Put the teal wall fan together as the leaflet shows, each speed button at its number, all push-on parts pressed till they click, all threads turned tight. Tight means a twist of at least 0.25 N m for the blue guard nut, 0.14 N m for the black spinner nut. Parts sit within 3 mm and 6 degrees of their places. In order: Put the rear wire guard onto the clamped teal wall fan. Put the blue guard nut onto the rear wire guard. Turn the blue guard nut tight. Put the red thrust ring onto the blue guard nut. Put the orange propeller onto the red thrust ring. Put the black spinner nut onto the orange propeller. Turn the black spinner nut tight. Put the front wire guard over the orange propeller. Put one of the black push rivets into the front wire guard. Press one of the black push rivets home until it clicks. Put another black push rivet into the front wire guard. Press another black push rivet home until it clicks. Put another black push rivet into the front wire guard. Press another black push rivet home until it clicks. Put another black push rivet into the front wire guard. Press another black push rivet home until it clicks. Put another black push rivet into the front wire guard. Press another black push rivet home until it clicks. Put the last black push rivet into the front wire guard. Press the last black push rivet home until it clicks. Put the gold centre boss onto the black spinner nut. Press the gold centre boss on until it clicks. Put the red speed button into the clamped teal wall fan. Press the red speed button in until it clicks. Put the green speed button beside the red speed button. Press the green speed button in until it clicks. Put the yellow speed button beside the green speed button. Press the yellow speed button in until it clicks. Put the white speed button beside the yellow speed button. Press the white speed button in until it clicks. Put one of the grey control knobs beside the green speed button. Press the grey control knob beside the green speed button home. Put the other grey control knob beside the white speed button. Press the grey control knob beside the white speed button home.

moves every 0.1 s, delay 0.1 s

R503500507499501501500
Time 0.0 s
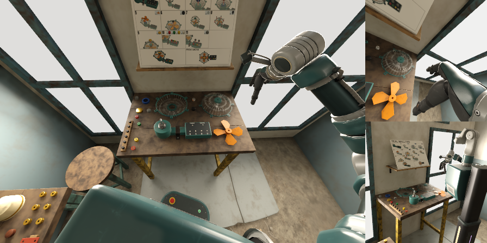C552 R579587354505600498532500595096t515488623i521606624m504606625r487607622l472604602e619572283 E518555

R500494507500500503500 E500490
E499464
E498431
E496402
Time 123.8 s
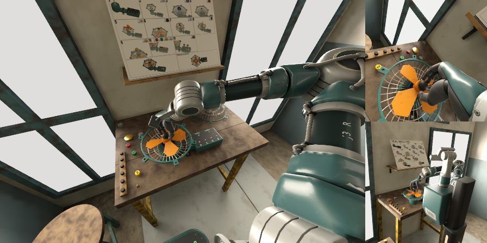C541 R485594338501600499417501556031t515524625i524570625m506570626r490540562l478540555e582536330 E479543

R496497501499457501500r500500502
R497498502499457501500r500500502l500500502e526525488
R498498503499456500500r500500502e521531494
R500498506500452500500r500500502l501500501
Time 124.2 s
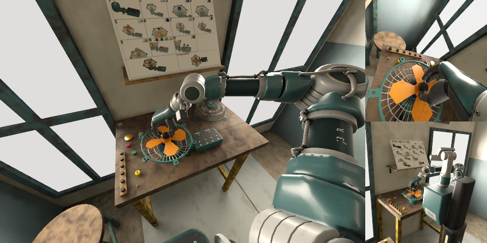C541 R485593337501600499400501499031t515524625i524570625m507570626r490540565l478539559e583546333 E479543

R499496507500448500500
R497497508500445501500
R497498508500444500500t500503500i500497500m500496500
R498499510500444500500t500506500i500495500m500494500
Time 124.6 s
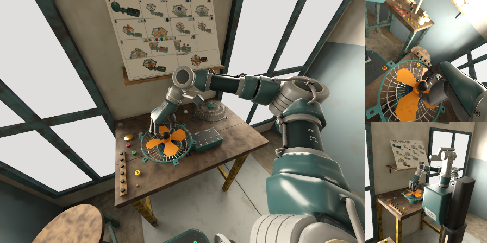C541 R485593338500600499421500438031t515524625i524570625m507570626r490540566l479539559e575552338 E479543

R498498511500448500500i500495500m500494500e483490506
R497499511500467500500t499500500i500495500m500494500
R497499511500491500500t499502499i499499500m500498499
R499500510500522500500t500508498i499497499m500497498r500500499l500500499
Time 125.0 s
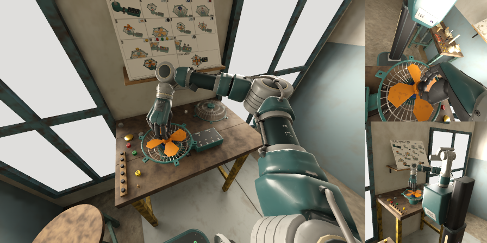C541 R485593337500600500471500404023t515526625i524565626m507563626r490540566l479539559e559554345 E479543

R499499509500545500500t501514496i499495498m499496497r500500497l500500497
R498499508500557500500t502514496i499494498m499494497e571484466
R497499505499559500500m500493497r500500497l501500497e569482462
R497499503499558500500t504511497i499493498r500500497e564482460
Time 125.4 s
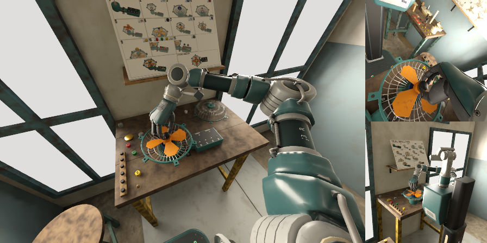C541 R485593338502600500424501435021t514530624i524566625m506564625r490540563l479539557e570553341 E479543

R497501501499556501500r500500497l501501498e558480459
R497500501500552501500r500500497l500500498
R497500501500548502500
R497500501499546502500m499493498r500501497l500500498e529482472
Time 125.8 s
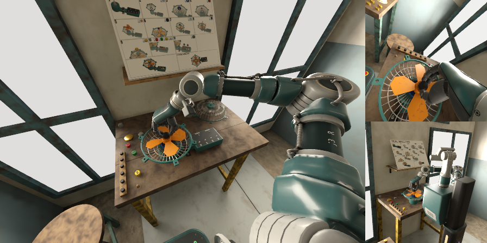C541 R485593338502600500401502512021t514529624i524565625m507564625r490540559l479539554e584547332 E479543

R497500501499545501500
R496500501499545501500
R496500501500546501500t503512497m500494498r499501499l500501499e501471489
R496500501500548501500e490464494
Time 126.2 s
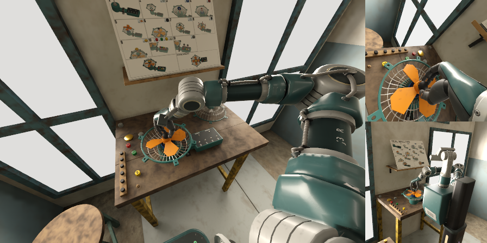C541 R485593338501600499426501568021t515528624i524565625m506563625r490541557l479540552e581540332 E479543

R496500501500550501500e477461499
R496500501500554501500m500495499r500501499l500501499e464460503
R495500502500557501500e454458503
R495500502500558500500e448459500
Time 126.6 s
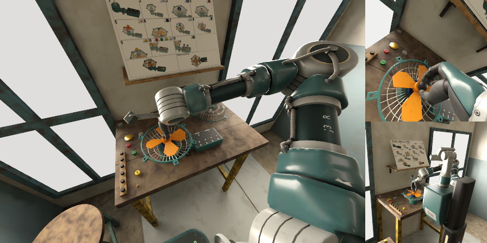C541 R485593338500600499480501598021t515528624i524565625m506563625r490542556l478541551e569533336 E479543

R495500502500558500500e450464497
R495500501500559500500e453459489
R495500501500551500500t502509498i500498499m500498499e463455481
R495500501500530500500t501502500i500499500m500499500e483461480
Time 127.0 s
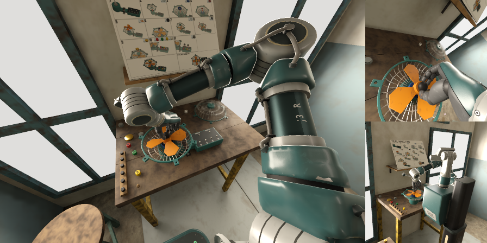C541 R486593338500600500556500583021t515527624i524563625m506562625r490542556l478541551e547524339 E479543

R496500502500502501500t501500500i500501500m500501500e507473483
R496500502499473501500t501499500i500502500m500501500e531481485
R495501502499453501500t501499500i500503500m500502500e549487484
R495501500499444501500t500499499i500503500m500503500e562493482
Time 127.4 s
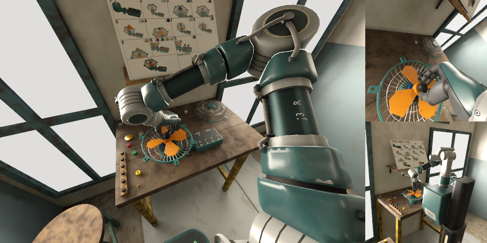C541 R486593338500600500540500591027t515523625i524566625m506564625r490542556l478541551e548521337 E479543

R495501500499442501500m500503500e570501480
R494500499499442501500t500500499e574508476
R493500499499443501500e573516473
R493499498499445502500m500501500r500500501e568519470
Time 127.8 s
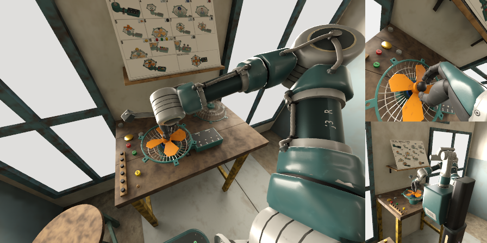C541 R486593339501600500464501593030t515523624i524567625m506566625r490542556l478541551e571529334 E479543

R493499498499448502500t500501501i500501501m500503500r500498503l501498503e560518470
R494498499499451502500i500502501m500503500r500498506l501498505
R495498500499454501500r500499504l500499504
R496497501499456501500i500501500r500500503l500500502
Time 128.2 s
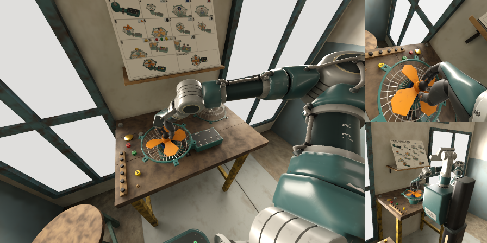C541 R485594338501600500417501556031t515523625i524569626m506569625r490540561l479539555e581536331 E479543

R496498501499457501500r500500502l500500502
R497498502499457501500r500500502e521523490
R498498503499453500500r500500502l500500502e514528497
R499497507499448500500r500500502
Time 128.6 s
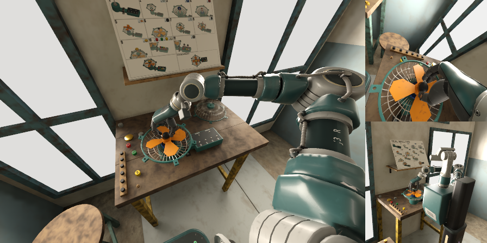C541 R485593337501600499400501499031t515523625i524570626m506570625r490541563l478539557e583544332 E479543

R498497508500445501500r500500502l500500502
R497497508500444501500t500502500i500499500m500499500r500500502l501500502
R498498509500444500500t500506500i500494500m500495500
R498499510500445500500t500506500m500495500e480493508
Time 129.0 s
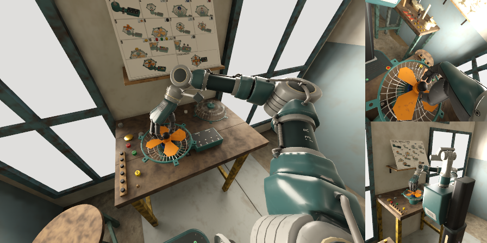C541 R485593338501600499436500423027t515526625i524568626m506568625r490540566l479539560e567554342 E479543

R498499511500458500500t500506500i500494500m500495500e489489503
R497499511500480500500t500500499i500499500m500495500
R497499511500496500500t500503499i500497499m500499499
Rt500508498i499495498m500497498r500500499l500500499
